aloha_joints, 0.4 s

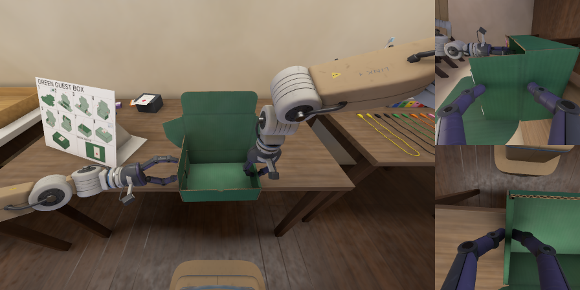R joints 119 11 -115 103 -65 15 89, 402 -129 67, 9 0 -100, -3 100 0, 3, tips 0 -9 145, 0 10 145. L joints 62 64 -93 110 6 32 59, 388 134 109, 21 -97 -7, 0 7 -100, 67, tips 0 40 146, 0 -44 146. Torso joints 391. Base. Head 0 44. Camera 115 3 484, 72 0 -70, 0 -100 0
[1.076, 1.126, -1.628, 1.913, 0.107, 0.564, 1.025, 0.53, 0.000, 0.040, 0.146, 0.000, -0.044, 0.146, 2.074, 0.198, -2.015, 1.797, -1.128, 0.257, 1.547, 0.02, 0.000, -0.009, 0.145, 0.000, 0.010, 0.145, 0.391, 0.000, 0.000, 0.000, 0.002, 0.768]

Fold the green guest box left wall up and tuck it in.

[1.447, 1.062, -1.602, 2.122, -0.464, 0.149, 1.169, 0.57, 0.000, 0.045, 0.147, 0.000, -0.043, 0.146, 2.070, 0.198, -2.017, 1.797, -1.125, 0.254, 1.546, 0.00, 0.000, 0.015, 0.132, 0.000, -0.023, 0.125, 0.391, 0.000, 0.000, 0.000, 0.002, 0.767]
